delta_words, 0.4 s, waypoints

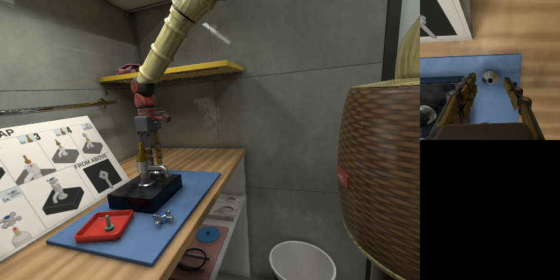R -233 238 778, -1 100 0, 33 0 95, 57. Base. Camera 1131, -2 21 98, 100 9 0

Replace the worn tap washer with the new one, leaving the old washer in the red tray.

R down 35 away 1 tipaway 0 close 25 B500500500
